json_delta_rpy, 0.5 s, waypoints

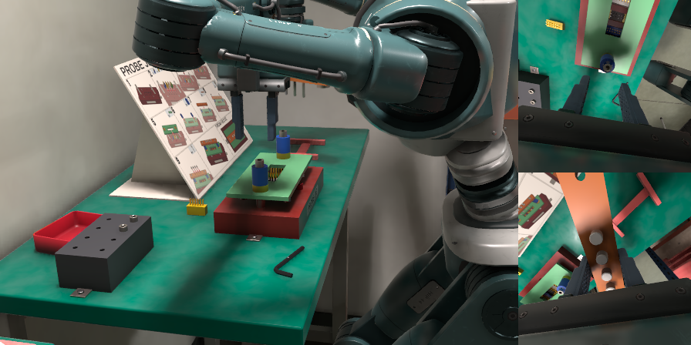R 332 -320 199, 0 1 -100, -51 -86 0, 40. L 310 66 178, 0 1 -100, -100 -1 0, 44. Base. Camera 38 1051 456, 25 -91 -32, -97 -25 -3

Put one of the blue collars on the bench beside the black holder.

{"right": {"position": {"x": 0.4, "y": -9.6, "z": 0.4}, "rotation": {"roll": 0.0, "pitch": -0.1, "yaw": 2.2}, "grip": 0.27}, "left": {"position": {"x": -0.8, "y": -11.5, "z": -22.8}, "rotation": {"roll": 0.1, "pitch": 0.0, "yaw": 0.5}}, "base": {"forward": -0.1, "left": 0.6, "turn_left": -0.1}}
